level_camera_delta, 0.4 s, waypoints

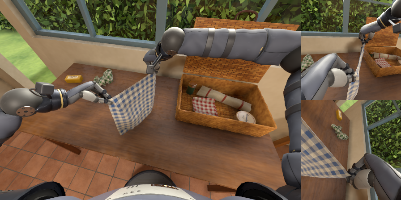R 21 347 449, 22 94 27, -77 0 64, 0, tips 14 42 124, 21 50 126, 4 49 126, -12 47 122, -28 49 109. L -158 347 269, 70 72 -1, -14 12 -98, 0, tips 15 -42 125, 21 -52 126, 3 -48 126, -13 -47 122, -28 -49 109. Base. Head 0 52. Camera 665, 0 79 62, 100 0 0

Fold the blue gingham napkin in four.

R501517500500500500500t503519493i499489496m500494497r500500500l500500500 L500516500496500511500t502478492i498514495m501505497r500500500l500499500 B500500500
